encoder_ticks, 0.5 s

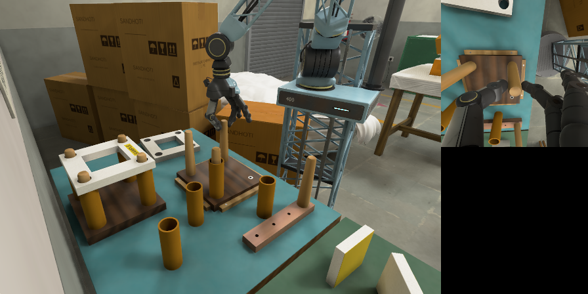R joints -28 33 -63 132 43 44 130, 460 -191 1074, -6 2 -100, -96 29 6, 25, tips 0 -25 176, 30 100 175, 0 23 178, -30 99 175. Torso joints 628. Base. Camera 1185 343 1453, -70 -53 -47, -60 80 0
1733,2421,1333,3555,2532,2545,3530,25,0,-25,176,30,100,175,0,23,178,-30,99,175,628,0,0,2048

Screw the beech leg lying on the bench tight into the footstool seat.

1610,2332,1269,3549,2396,2571,3493,41,0,-33,175,30,118,163,0,31,178,-30,118,163,628,0,0,2048
